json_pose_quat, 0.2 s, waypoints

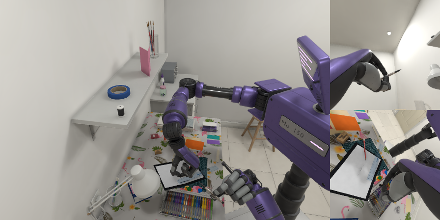R 675 -249 125, 36 11 -93, -92 23 -33, 0, tips 29 66 196, 32 95 199, 12 78 112, -18 73 101, -38 72 91. L 656 65 346, 97 25 -3, 6 -38 -92, 0, tips 30 -67 196, 32 -92 198, 12 -79 110, -17 -75 98, -39 -74 89. Camera 1043 527 1149, -28 -79 -54, -94 34 -1
{"right": {"position": [0.675, -0.249, 0.125], "rotation": [0.177, -0.618, 0.763, -0.070], "gripper": 0.000, "thumb": [0.029, 0.066, 0.196], "index": [0.032, 0.095, 0.199], "middle": [0.012, 0.078, 0.112], "ring": [-0.018, 0.073, 0.101], "little": [-0.038, 0.072, 0.091]}, "left": {"position": [0.656, 0.065, 0.346], "rotation": [0.456, -0.644, 0.321, -0.524], "gripper": 0.000, "thumb": [0.030, -0.067, 0.196], "index": [0.032, -0.092, 0.198], "middle": [0.012, -0.079, 0.110], "ring": [-0.017, -0.075, 0.098], "little": [-0.039, -0.074, 0.089]}}

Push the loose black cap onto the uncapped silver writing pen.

{"right": {"position": [0.671, -0.244, 0.129], "rotation": [0.213, -0.546, 0.809, -0.052], "thumb": [0.030, 0.070, 0.194], "index": [0.032, 0.090, 0.196], "middle": [0.012, 0.077, 0.113], "ring": [-0.018, 0.074, 0.100], "little": [-0.037, 0.072, 0.091]}, "left": {"position": [0.658, 0.066, 0.345], "rotation": [0.458, -0.641, 0.323, -0.525], "thumb": [0.032, -0.088, 0.185], "index": [0.034, -0.080, 0.193], "middle": [0.011, -0.079, 0.110], "ring": [-0.018, -0.075, 0.097], "little": [-0.038, -0.074, 0.088]}}
